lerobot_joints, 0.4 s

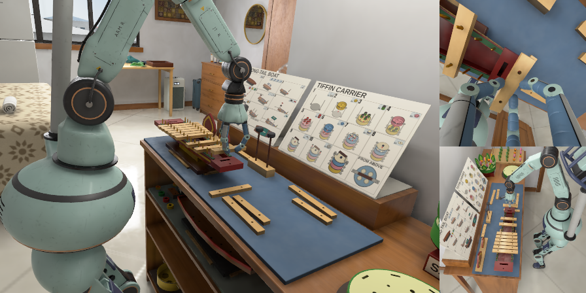R joints 10 14 121 1 38 78, 386 -71 154, 1 -1 -100, 1 -100 1, 28, tips 0 -24 147, 18 11 146, -18 12 146. Torso joints 289. Base. Camera -144 -860 501, 49 80 -34, 86 -50 7
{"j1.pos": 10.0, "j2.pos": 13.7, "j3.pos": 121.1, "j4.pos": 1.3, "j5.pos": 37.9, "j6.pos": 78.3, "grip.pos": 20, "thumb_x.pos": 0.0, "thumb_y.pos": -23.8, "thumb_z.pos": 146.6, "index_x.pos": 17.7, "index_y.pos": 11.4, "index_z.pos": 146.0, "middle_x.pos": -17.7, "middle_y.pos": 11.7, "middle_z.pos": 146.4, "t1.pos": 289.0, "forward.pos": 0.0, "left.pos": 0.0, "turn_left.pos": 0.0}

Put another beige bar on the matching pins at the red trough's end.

{"j1.pos": 2.1, "j2.pos": 13.1, "j3.pos": 121.1, "j4.pos": 0.5, "j5.pos": 38.5, "j6.pos": 87.1, "grip.pos": 9, "thumb_x.pos": 0.0, "thumb_y.pos": -14.4, "thumb_z.pos": 143.0, "index_x.pos": 17.2, "index_y.pos": 5.0, "index_z.pos": 144.8, "middle_x.pos": -17.0, "middle_y.pos": 5.9, "middle_z.pos": 145.0, "t1.pos": 289.0, "forward.pos": 0.0, "left.pos": 0.0, "turn_left.pos": 0.0}
